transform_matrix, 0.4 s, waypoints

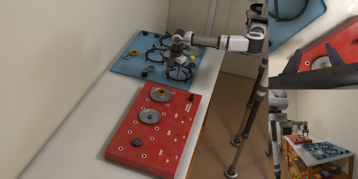R 608 405 135, 0 1 -100, -93 37 0, 59. Base. Camera 316 1848 1164, 26 -74 -62, -93 -36 4
matrix: -0.366 -0.930 0.004 0.608 -0.930 0.366 0.006 0.405 -0.007 -0.001 -1.000 0.135; gripper: 0.059
base: 0.000 0.000 0.000

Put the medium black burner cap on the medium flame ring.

matrix: -0.585 -0.811 -0.005 0.580 -0.811 0.585 0.001 0.253 0.002 0.005 -1.000 0.121
